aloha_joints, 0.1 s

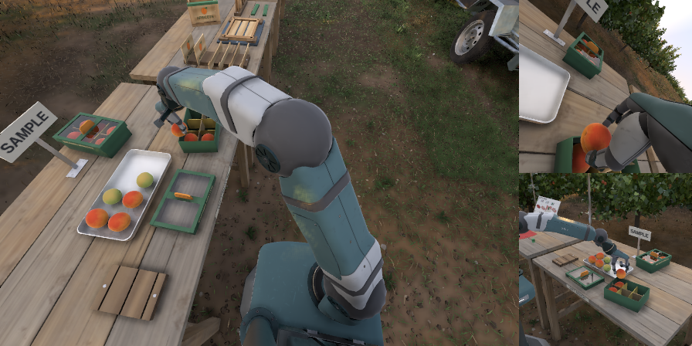R joints -54 32 77 33 -10, 448 552 115, 10 -5 -99, 47 89 0, 30, tips 16 14 124, 15 75 125, 6 44 64. Torso joints 476. Base. Camera 8 185 594, 53 9 -84, 17 -98 0
[-0.945, 0.566, 1.344, 0.575, -0.178, 0.32, 0.016, 0.014, 0.124, 0.015, 0.075, 0.125, 0.006, 0.044, 0.064, 0.476, 0.000, 0.000, 0.000]

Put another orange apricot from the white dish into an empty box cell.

[-0.853, 0.560, 1.352, 0.572, -0.225, 0.16, 0.015, 0.021, 0.123, 0.016, 0.069, 0.124, 0.006, 0.044, 0.064, 0.476, 0.000, 0.000, 0.000]
